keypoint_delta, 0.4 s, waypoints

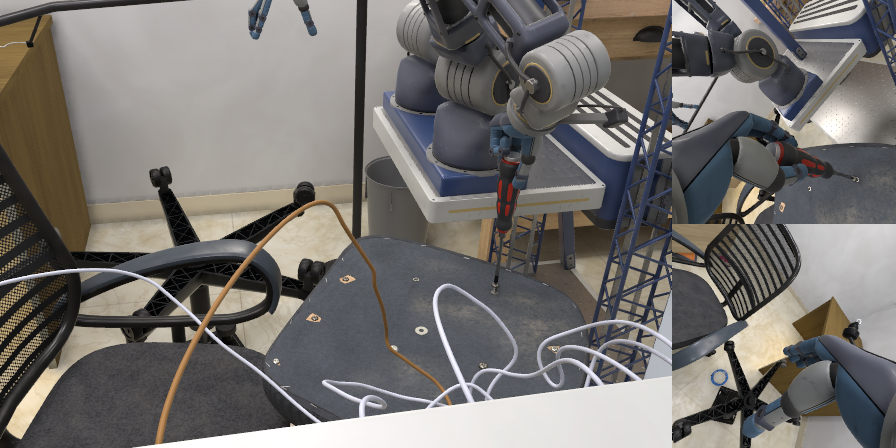R -89 337 1220, 0 100 0, -98 0 -18, 81, tips 13 -10 103, 18 89 104, 3 90 105, -11 90 102. L 245 429 855, -1 100 5, 15 5 -99, 21, tips 13 -20 104, 20 -52 104, 6 -55 105, -8 -36 47. Camera 1289, 0 51 86, 100 -1 0

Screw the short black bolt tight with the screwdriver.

R500500500500500500500500500 L499501500495499514509500485t500478493i498504499m498516492r500500500
